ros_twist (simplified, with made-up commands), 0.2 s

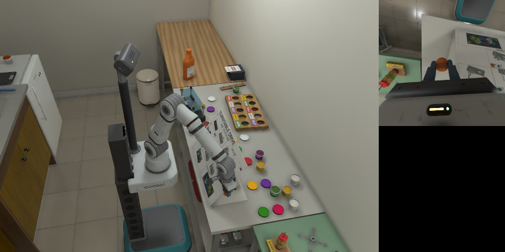R 375 -373 197, 12 2 -99, -25 97 -1, 28. Base. Camera -8 -1206 1462, 16 72 -67, 98 -20 1

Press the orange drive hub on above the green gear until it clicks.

twist: {linear: {x: -0.057, y: 0.267, z: 0.091}, angular: {x: 0.00, y: 0.00, z: 0.00}}
gripper: {position: 0.018}
cmd_vel: {linear: {x: 0.000, y: 0.000}, angular: {z: 0.00}}
